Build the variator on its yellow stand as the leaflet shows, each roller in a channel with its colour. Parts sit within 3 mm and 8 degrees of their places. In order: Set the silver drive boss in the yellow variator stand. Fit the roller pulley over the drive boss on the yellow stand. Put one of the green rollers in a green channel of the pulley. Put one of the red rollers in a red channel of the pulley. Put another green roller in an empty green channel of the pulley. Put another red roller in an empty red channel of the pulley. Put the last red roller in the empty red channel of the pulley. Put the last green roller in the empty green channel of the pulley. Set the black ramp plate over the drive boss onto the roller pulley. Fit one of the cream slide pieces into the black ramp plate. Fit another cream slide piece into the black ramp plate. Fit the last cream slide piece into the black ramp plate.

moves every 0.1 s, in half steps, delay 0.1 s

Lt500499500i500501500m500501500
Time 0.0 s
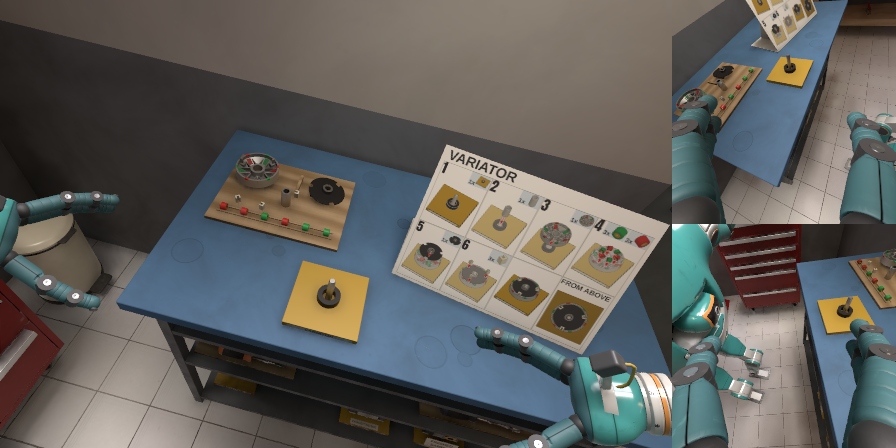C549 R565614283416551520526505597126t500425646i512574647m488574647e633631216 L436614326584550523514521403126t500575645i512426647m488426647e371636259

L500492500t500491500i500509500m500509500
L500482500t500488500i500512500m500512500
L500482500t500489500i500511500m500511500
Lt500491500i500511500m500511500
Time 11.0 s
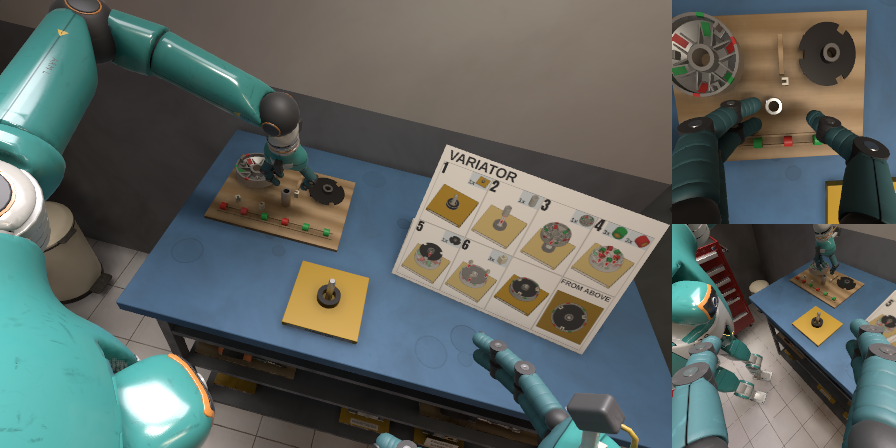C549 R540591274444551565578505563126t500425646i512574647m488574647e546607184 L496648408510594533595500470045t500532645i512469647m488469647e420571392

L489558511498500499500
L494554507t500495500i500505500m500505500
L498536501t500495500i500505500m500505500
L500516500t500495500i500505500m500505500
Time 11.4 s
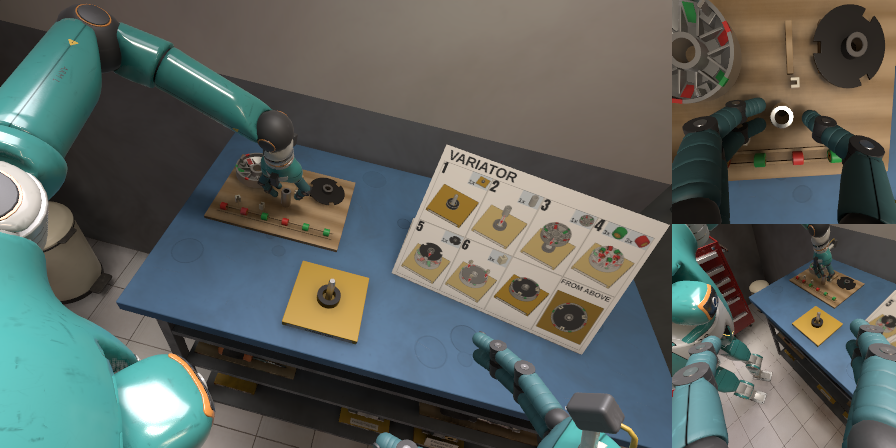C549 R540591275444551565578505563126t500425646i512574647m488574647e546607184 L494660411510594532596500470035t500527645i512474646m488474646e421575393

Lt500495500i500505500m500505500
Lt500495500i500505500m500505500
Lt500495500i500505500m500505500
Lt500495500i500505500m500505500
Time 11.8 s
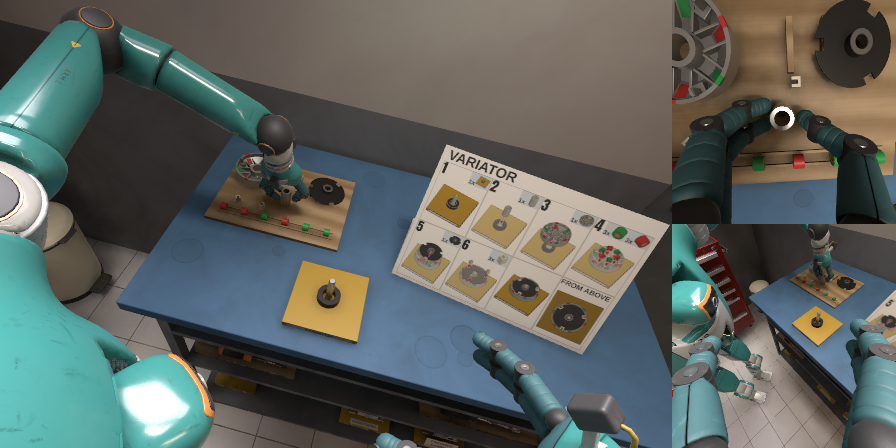C549 R540591275444551565578505563126t500425646i512574647m488574647e546607184 L494661411510594533596500470024t500521645i512480646m488480646e421575393

Lt500495500i500505500m500505500
Lt500495500i500502500m500505500
Lt500497499i500502499m500502499
L500500500t500491496i500507497m500506497
Lt500485493i500512495m500511495
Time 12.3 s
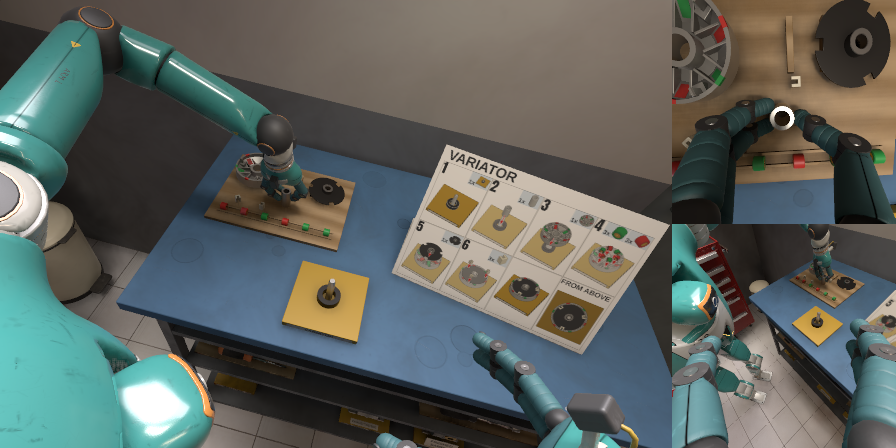C549 R540591274444551565578505563126t500425646i512574647m488574647e546607184 L494661410510594533595500470017t500517646i512482647m488483647e421575393

Lt500484492i500514495m500513495
Lt500484493
hold
Lt500485494
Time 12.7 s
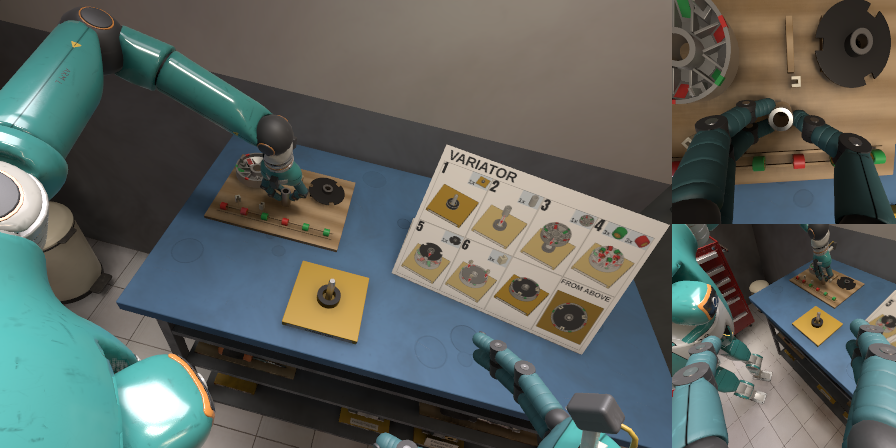C549 R540591275444551565578505563126t500425646i512574647m488574647e546607184 L494661411510594533595500470014t500515644i512484646m488485646e421575393

L500496500
L500486500
L501456496
L503430490500502500500
L511432468502514501500
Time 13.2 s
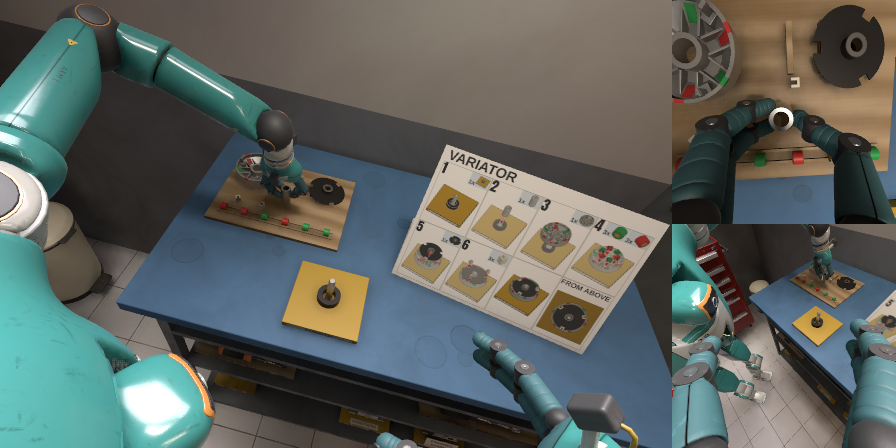C549 R540591275444551565578505563126t500425646i512574647m488574647e546607184 L494657410510594532595500470014t500515645i512484646m488485646e420574393

L521450446502526501500
L527462431500532500500
L529470425500532500500e515486498
L530476423500532500500
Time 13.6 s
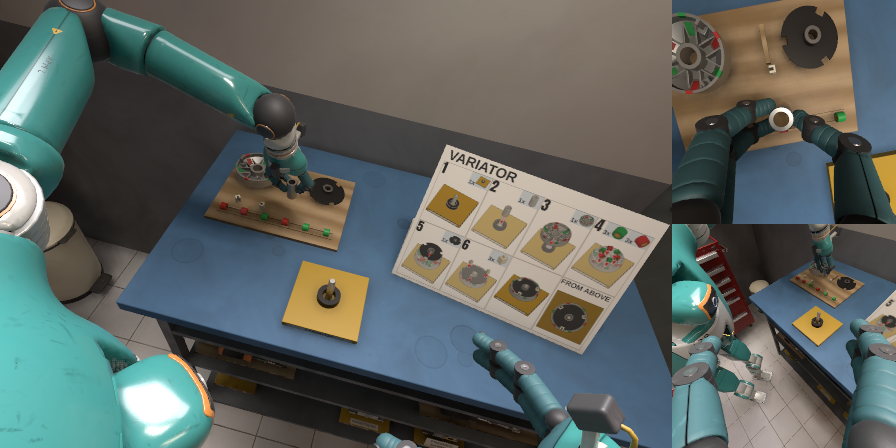C549 R540591275444551565578505563126t500425646i512574647m488574647e546607184 L499645400516594531589500455014t500515645i512484646m488485646e419570392

L530476421500534500500
L530480421500536500500
L530482423500534500500
L530486423498532499500
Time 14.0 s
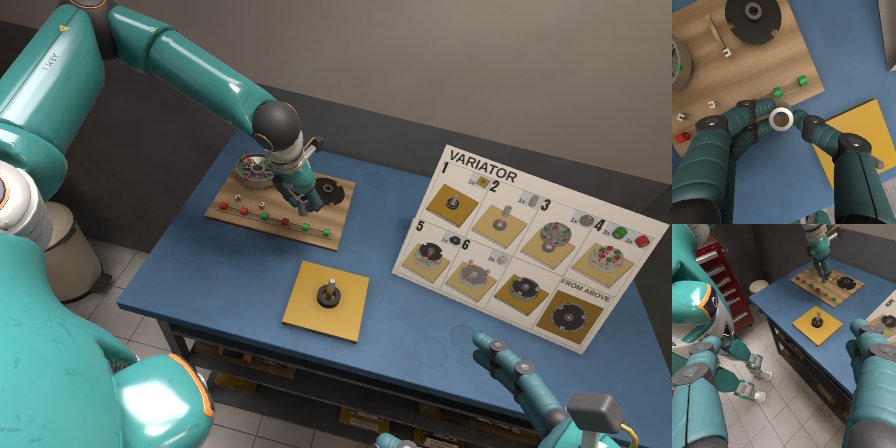C549 R540591275444551565578505563126t500425646i512574647m488574647e546607184 L506640382523594526575500434014t500515645i512484646m488485646e425569392

L532490422498534499500
L532494422500534500500e547498494
L531494419500534500500
L531496417500534500500
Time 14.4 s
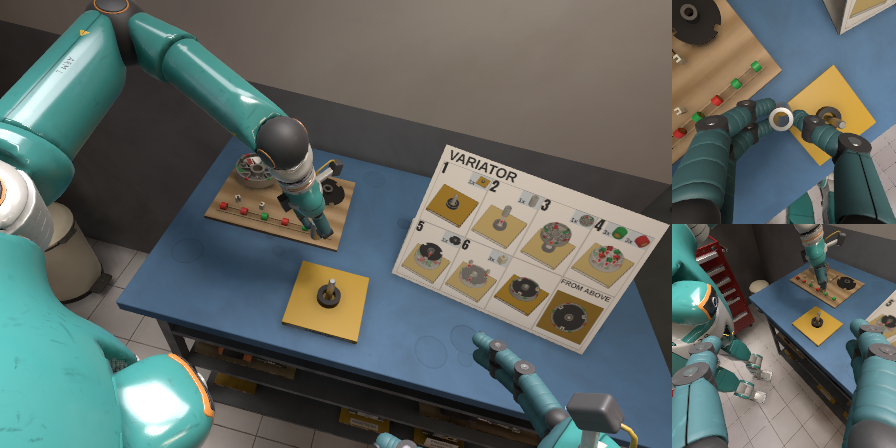C549 R540591275444551565578505563126t500425646i512574647m488574647e546607184 L513637365529594519556500417014t500515645i512484646m488485646e434569391

L531500419498532499500
L526508437498526499500
L518514459500518500500
L507514481500510500500
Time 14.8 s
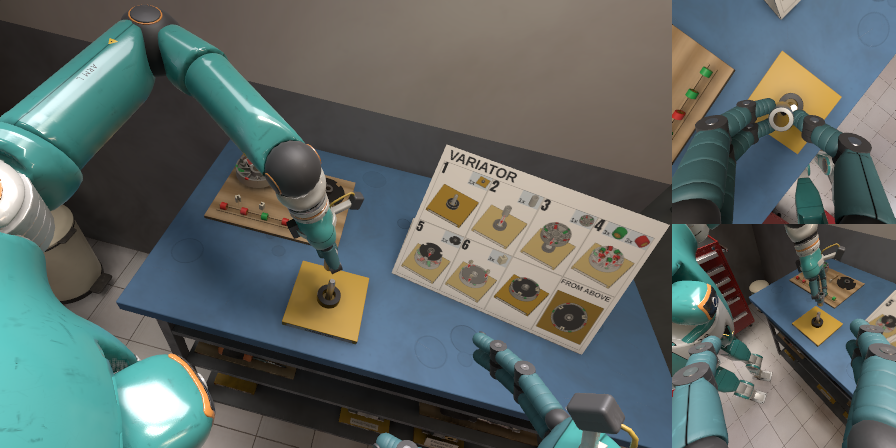C549 R540591274444551565578505563126t500425646i512574647m488574647e546607184 L520638348532594512535500406014t500515645i512484646m488485646e446571389

L502508494
hold
hold
hold
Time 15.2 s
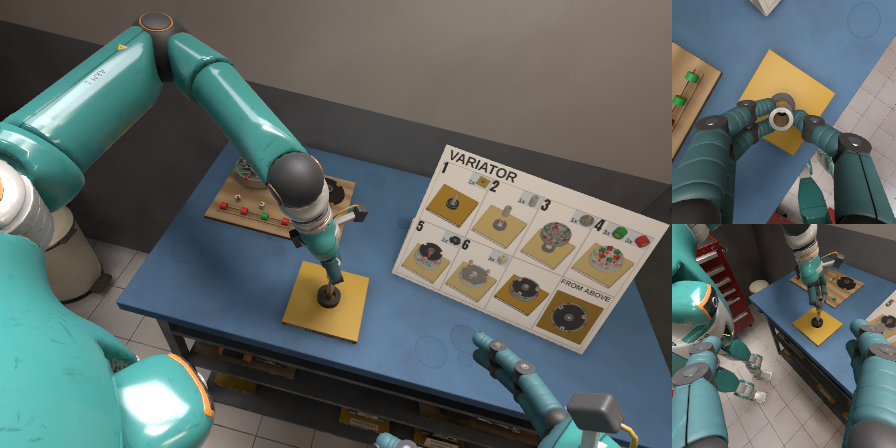C549 R540591275444551565578505563126t500425646i512574647m488574647e546607184 L521640346533594511531500405014t500515645i512484646m488485646e448572388

L504510501500500508500
L508518500498500516500
L508520500499500512500
L504518501
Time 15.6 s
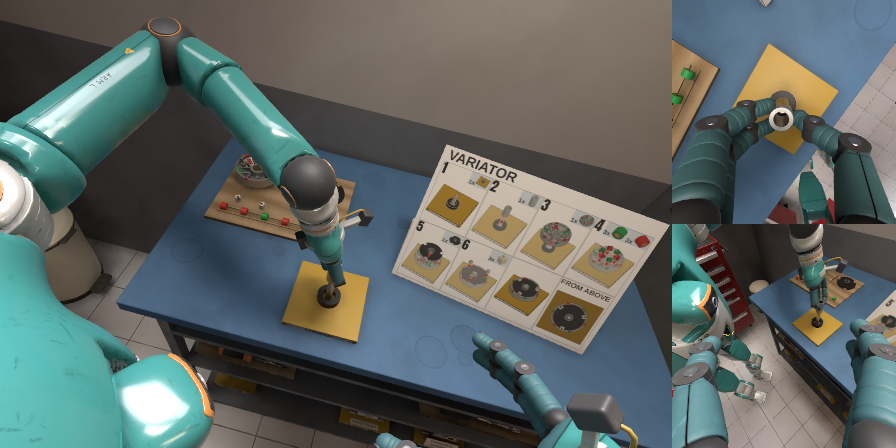C549 R540591275444551565578505563126t500425646i512574647m488574647e546607184 L522642346526596509531501405014t500515645i512484646m488485646e451573387

L500522500
L498526499
L500536500e504512499
L501544498e507516498
